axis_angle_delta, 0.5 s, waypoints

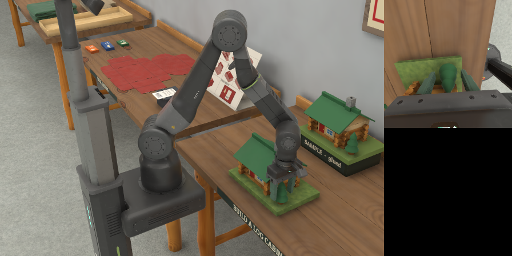R 373 -277 68, 0 6 -100, -100 -3 0, 60. Base. Camera -432 -1228 1036, 39 77 -50, 88 -47 -4

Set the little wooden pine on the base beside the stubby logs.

position: -0.5 1.1 10.6; rotation: -0.65 -0.66 0.38 0.1
base: 0.0 0.0 0.0
